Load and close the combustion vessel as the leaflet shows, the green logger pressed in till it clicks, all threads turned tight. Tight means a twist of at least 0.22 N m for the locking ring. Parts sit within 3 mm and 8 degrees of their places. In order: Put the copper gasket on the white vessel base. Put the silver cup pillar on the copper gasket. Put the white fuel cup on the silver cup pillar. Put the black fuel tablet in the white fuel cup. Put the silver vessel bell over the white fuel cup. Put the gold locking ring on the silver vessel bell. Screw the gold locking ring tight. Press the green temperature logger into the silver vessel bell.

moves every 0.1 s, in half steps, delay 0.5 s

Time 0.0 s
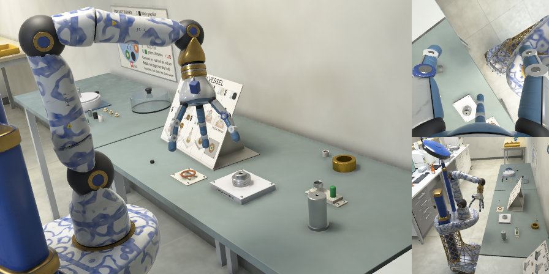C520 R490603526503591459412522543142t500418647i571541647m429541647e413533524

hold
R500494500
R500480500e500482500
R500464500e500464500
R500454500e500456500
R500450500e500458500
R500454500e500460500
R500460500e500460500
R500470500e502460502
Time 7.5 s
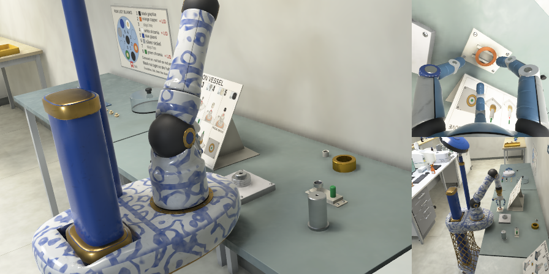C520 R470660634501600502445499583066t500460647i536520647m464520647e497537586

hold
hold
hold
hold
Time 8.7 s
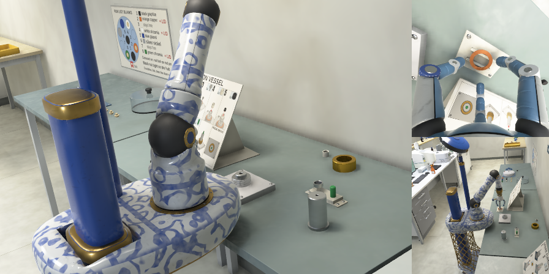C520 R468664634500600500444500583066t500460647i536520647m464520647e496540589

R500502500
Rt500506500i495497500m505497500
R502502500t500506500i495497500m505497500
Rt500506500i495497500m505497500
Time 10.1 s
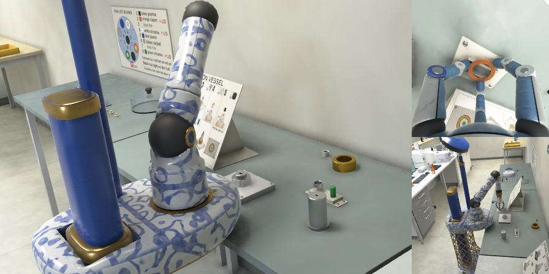C520 R467670633500600500445500583047t500471646i530517646m473515647e495542592

R543470488528490494500
R549466488529488491500
R555466485525486490500
R559468483521486490500
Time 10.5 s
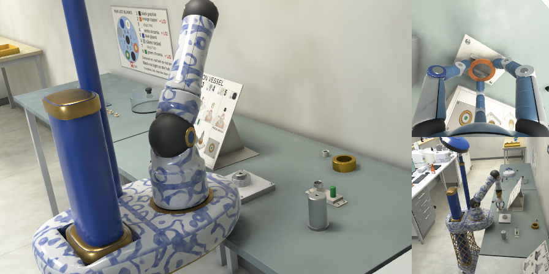C520 R469666633500600504443497582046t500471646i530517647m474515646e495537587

R566472474513484491500
R573478464501482490500
R574490455489482491500
R562500447481484494500
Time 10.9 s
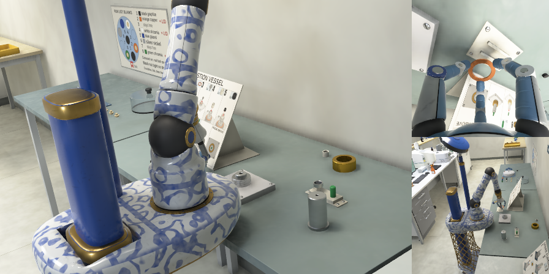C520 R480659631505597525436483575046t500471646i530517647m474515646e487527575

R549504442478488498500
R543506438472488502500
R541508438470488505500i490493497
R533510445474488506500
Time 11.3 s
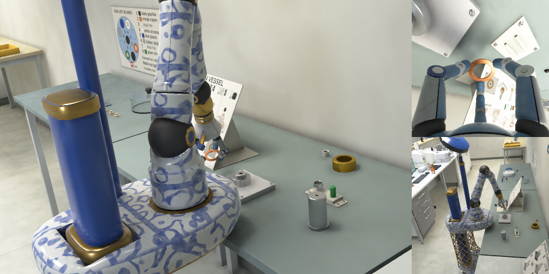C520 R495654625508594532426484565046t500471646i530517647m474515646e492523564

R524508456478490506500
R515504469484494503500
R510502481490498503500
R505502492494500503500
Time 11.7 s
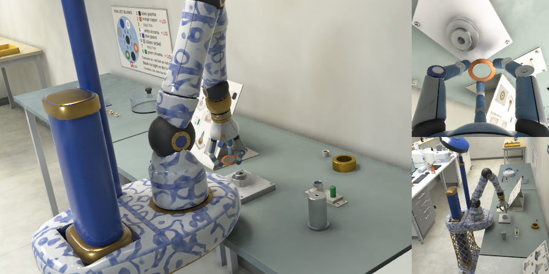C520 R506655611505599515419495559046t500471646i530517647m474515646e506526555

R502500498496500500500
R500500500
hold
hold
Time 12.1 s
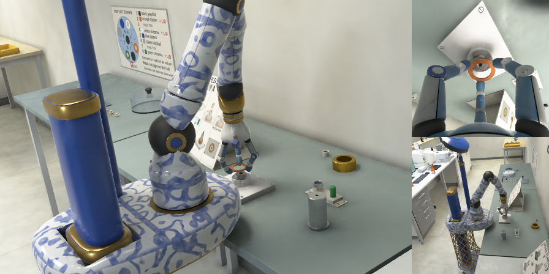C520 R510656602501600502416499554046t500471647i530517647m474515646e512528552

hold
hold
hold
hold
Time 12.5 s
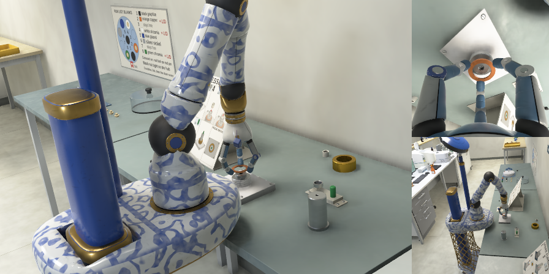C520 R511656602500600500416500554046t500471647i530517647m474515646e513528553

R500506502
R500514504
R500516504
R502514502
R500512500
R500512500
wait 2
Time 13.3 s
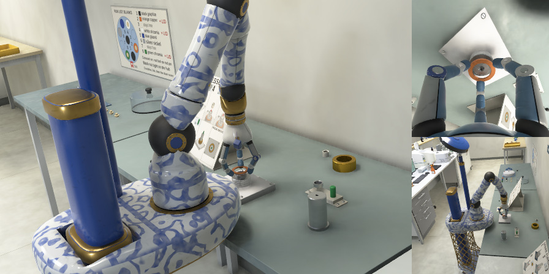C520 R511658602500600499416500554046t500471647i530517647m474515646e514530555

Rm508494497
R500500500
Rt500506498i492495497m506496498
Rt500502499i497498499m502499499
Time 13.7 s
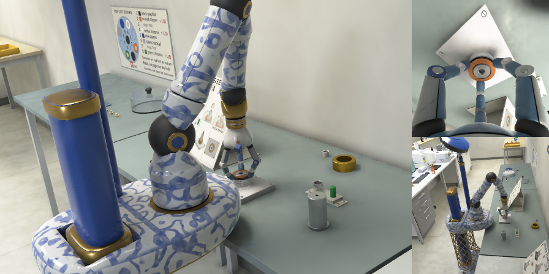C520 R511661602500600500416500554046t500471647i530517647m474515646e515531557

Rt500499500i501500500m500501500
Rt500499500i501501500m499501500
Rt500498500i502501500m499501500
Rt500498500i502501500m498501500
Rt500493500i505503500m495502500
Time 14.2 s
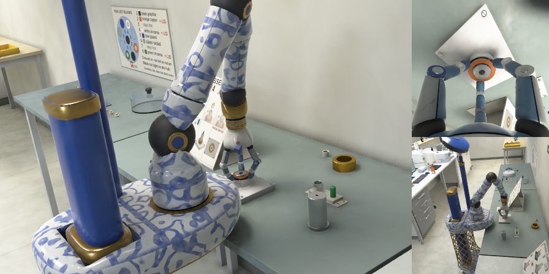C520 R511661602500600500416500554047t500470647i530517646m473515646e515531557

Rt500493500i504502500m495503500
Ri501501500m496502500
Ri499500500
hold
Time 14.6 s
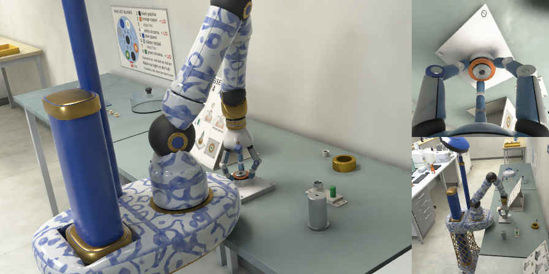C520 R511661602500600500416500554052t500468647i532518647m472517646e515531557

hold
R502478500502498500500t500505500i495498500m504497500
R508456499504498498500i491495500
R530460497509496491500t500505500i496498500m504498500
R554474497517490483500t500505500i496497500m504498500
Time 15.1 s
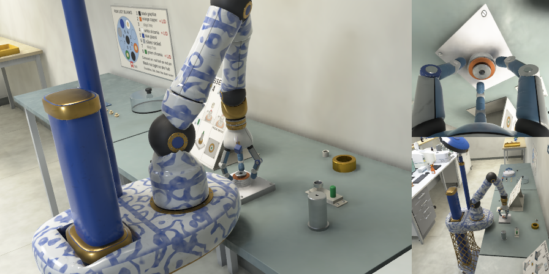C520 R511661602500600500416500554062t500461647i535520647m467519647e515531557

R570482496520486478500t500505500i497498500m504498500
R578484493520486474500t500502499i496498499m503498499
R587488489518484472500t500506499i492495498m507496498
R593494482512482473500t500501500i499500500m501500500
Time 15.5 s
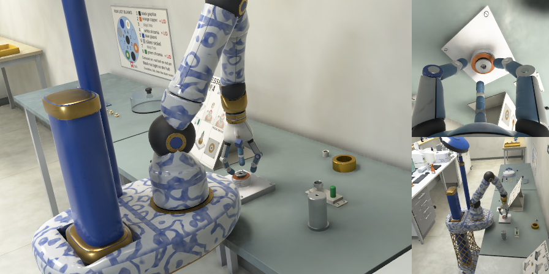C520 R514654602503600504415501552051t500466647i528516647m470517647e511527551

R593500466504480478500t500504499i497498499m504498499
R588504452494478482500t500498501i503502501m498501501
R574506452487480493500
R557506459482484506500t500498501m498501501
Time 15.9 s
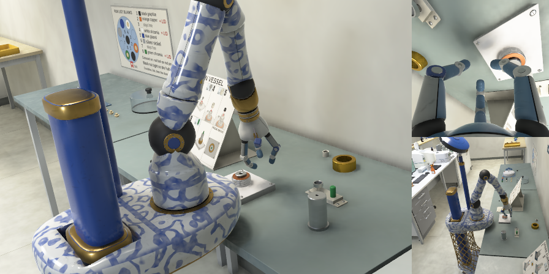C520 R532651602520596519410510543041t500471646i524514646m475514646e504523547

R547506462481488514500
R543508462479488518500
R541512466478486522500
R536512471482488522500
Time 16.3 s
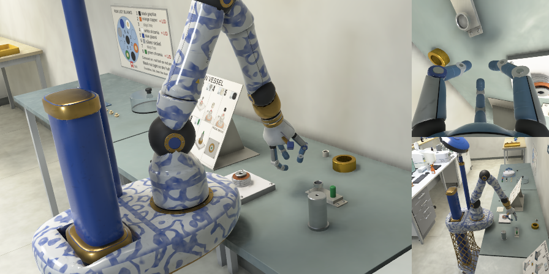C520 R550653593527594521406521527040t500471647i524514646m476514646e509525544

R528510478486492519500
R517506485489494513500
R509504491493496507500
R506502496496498502500
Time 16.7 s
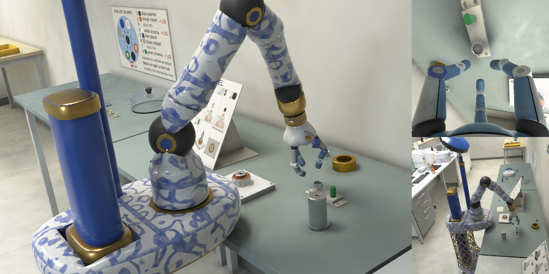C520 R560654585512599508402511515042t500471647i525514646m475514646e524534530

hold
hold
hold
hold
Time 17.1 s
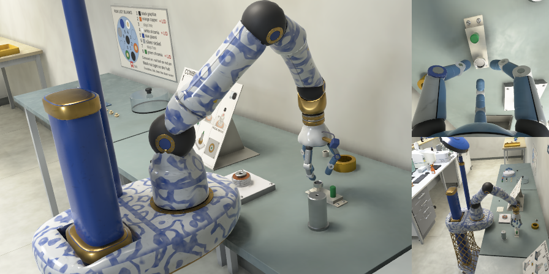C520 R564656581501600501400501509042t500471647i525514646m475514646e531540527

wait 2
R500514504
R499530506
R499532506
R498528504t500503500i498499500m502499500
R500522500500500500500t500505500i496498500m504498500
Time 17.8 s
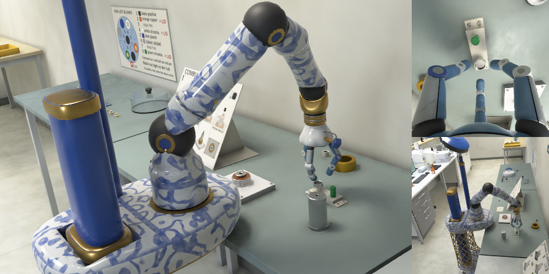C520 R564656581501600500400501509042t500471647i525514646m475514646e531541527

R500514500t500505500
R500508500t500505500i496498500m504498500
R500502500t500505500i496498500m504498500
Rt500505500i496498500m504498500
